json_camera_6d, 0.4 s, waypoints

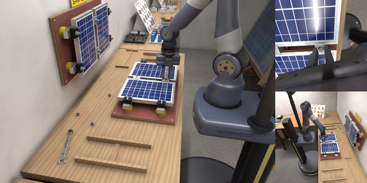R 144 -75 1107, -1 85 52, 100 -2 4, 20. Base. Camera 604, 1 -86 -52
{"arm": {"position": [0.144, -0.075, 1.107], "rotation": [-0.047, -0.521, 0.852, 0.999, -0.020, 0.043], "gripper": 0.020}, "base": [0.000, 0.000, 0.000]}

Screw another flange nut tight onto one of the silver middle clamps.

{"arm": {"position": [0.145, -0.075, 1.106], "rotation": [-0.058, -0.521, 0.852, 0.998, -0.026, 0.052], "gripper": 0.000}, "base": [0.000, 0.000, 0.000]}
